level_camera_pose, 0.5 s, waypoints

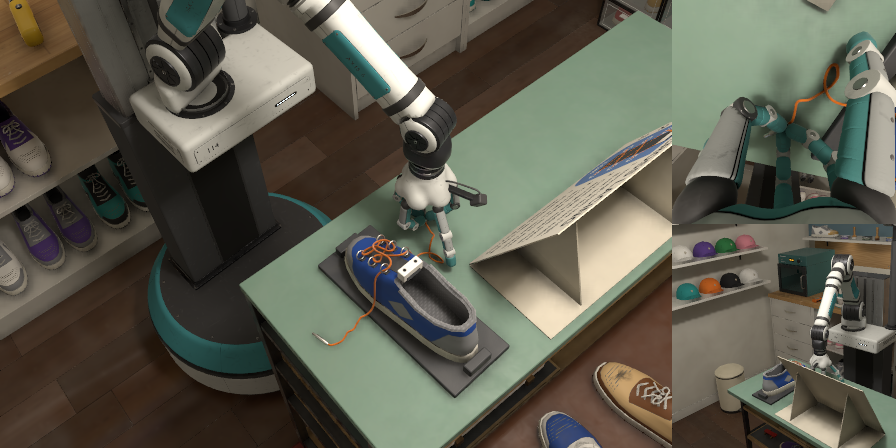R 71 1087 776, -1 100 0, -100 -1 -8, 3, tips 0 -9 133, 97 -31 141, 7 7 133, -7 8 133, -96 -31 142. Base. Camera 1114, -7 81 58, 100 8 0
R518772444499600500400499492003t500500500i500500500m500500500r500500500l500500500 B500500500

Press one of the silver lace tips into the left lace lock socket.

R518770444498600497407497463000t500504497i496501502m497496496r504496497l502501501
